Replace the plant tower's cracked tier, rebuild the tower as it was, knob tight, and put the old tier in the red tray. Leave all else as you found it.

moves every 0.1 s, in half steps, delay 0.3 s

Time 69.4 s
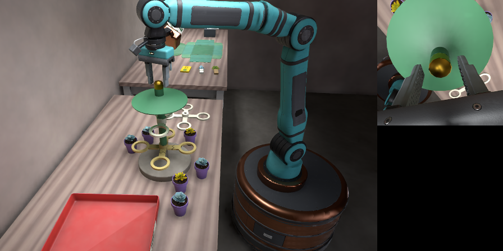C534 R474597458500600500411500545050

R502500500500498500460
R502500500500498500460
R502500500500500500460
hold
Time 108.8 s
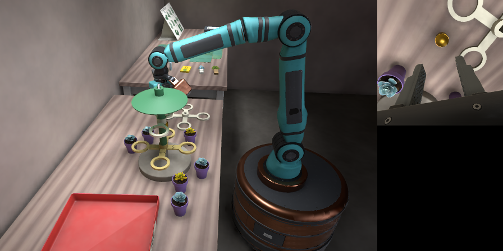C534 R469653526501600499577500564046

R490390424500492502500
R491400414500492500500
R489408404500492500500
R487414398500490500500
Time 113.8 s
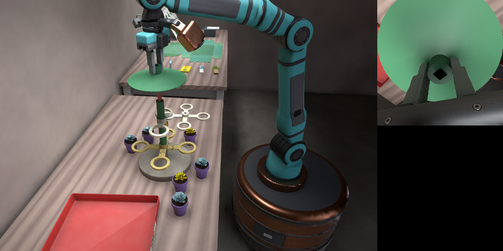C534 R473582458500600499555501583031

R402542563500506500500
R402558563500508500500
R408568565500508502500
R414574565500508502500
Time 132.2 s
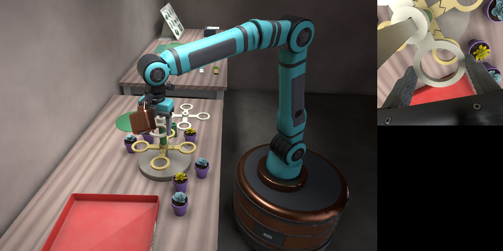C534 R473635442500600500595500467069

R502482502
R502460502
R500426502
R500398500
R502376500
R502366500
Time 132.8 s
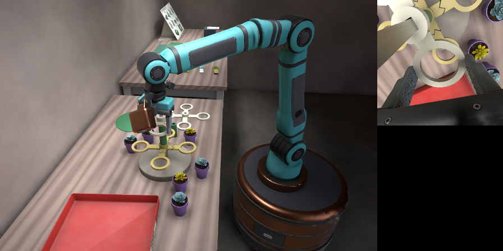C534 R473633442500600500595500468069

R502364502
R500368502
R498388504
R490414506
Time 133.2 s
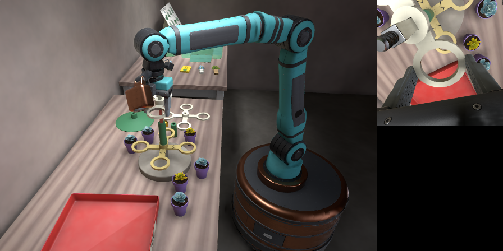C534 R473613442500600500595500467069

R474460512
R456502520
R438550528
R428580534
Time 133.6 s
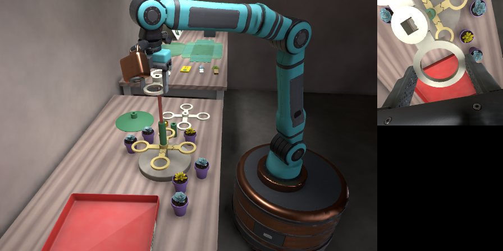C534 R472592442500600500595500468069

R426600534
R424608534
R426612534
R428612534
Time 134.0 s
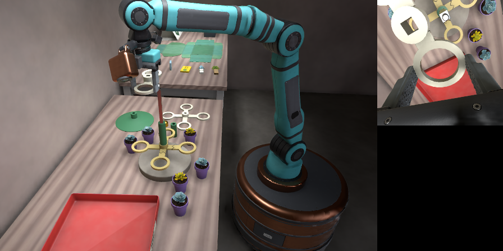C534 R463597446500600500595500468069

R428614534
R430612532
R428614532
R430612530
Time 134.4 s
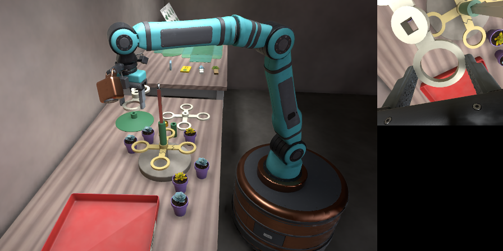C534 R449616452500600500595500467069

R428614532
R430614530
R428614530
R430614530
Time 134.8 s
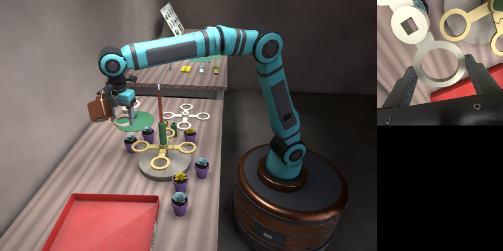C534 R436636457500600500595500468069

R428614532
R430614530
R432612530
R440608528
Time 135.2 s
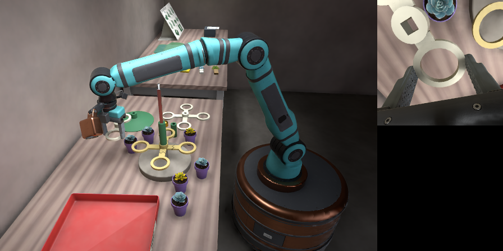C534 R424656462500600500595500467069

R456592520
R474574512
R488548506
R498530502
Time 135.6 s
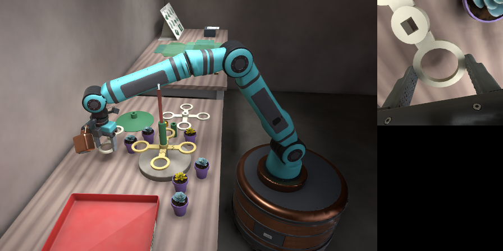C534 R412676467500600500595500467069

hold
hold
hold
hold
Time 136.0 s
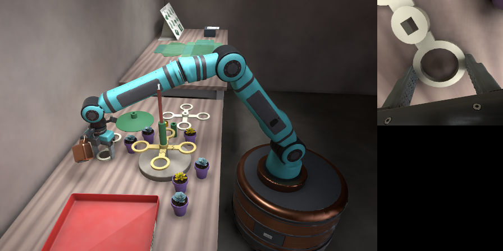C534 R408686469500600500595500468069

R502502500498500500517
hold
hold
hold
R502490500
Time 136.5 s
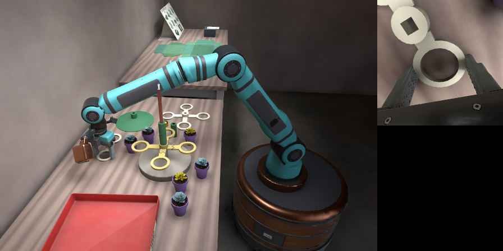C534 R408686469500600500595500468069

R502474500
R504446502502500500500
R506418502502498500500
R516394504504494500500
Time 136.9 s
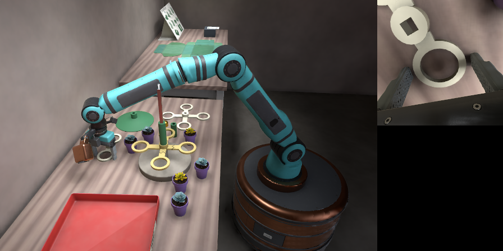C534 R408686469500600499595500468086

R530382506508490498500
R548378510512484496494
R564382514516478496500
R578390517520472496494
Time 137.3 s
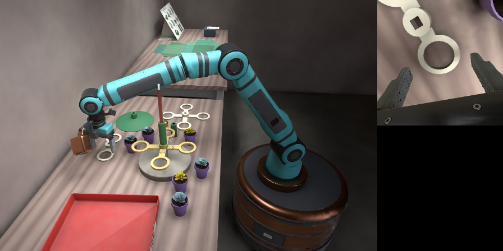C534 R409674469500600500595500469086

R588398519524466496500
R594404521526464496494
R596410525526462498500
R598410527524462500494
